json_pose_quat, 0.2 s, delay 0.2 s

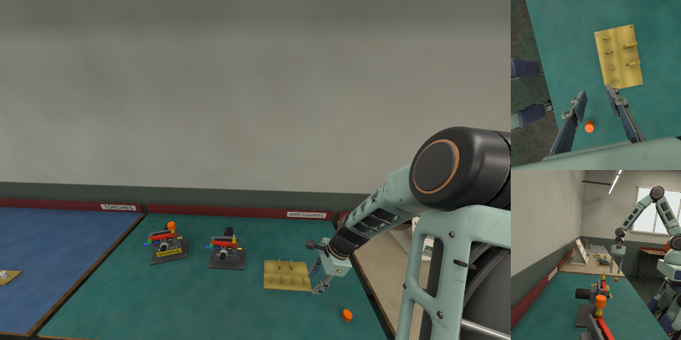R 428 15 129, 2 23 -97, 98 19 7, 44. Base. Camera 10 153 770, 88 18 -44, 20 -98 0
{"arm": {"position": [0.428, 0.015, 0.129], "rotation": [0.063, -0.630, -0.768, -0.096], "gripper": 0.044}, "base": [0.000, 0.000, 0.000]}

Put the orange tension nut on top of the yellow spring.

{"arm": {"position": [0.409, -0.069, 0.099], "rotation": [0.028, -0.582, -0.812, -0.043]}, "base": [0.000, 0.000, 0.001]}
